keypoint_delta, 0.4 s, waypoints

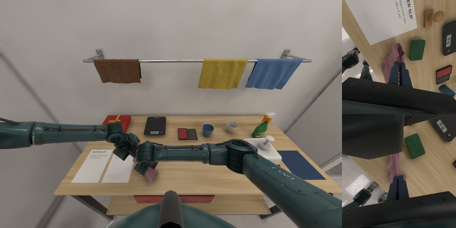R -114 538 290, -15 93 33, 50 -22 84, 2. L -188 529 337, 13 98 18, 50 -22 84, 4. Base. Head 0 38. Camera 1428, 0 62 79, 100 0 0

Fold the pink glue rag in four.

R514503519501499505492491516 L501508488498488535508496523
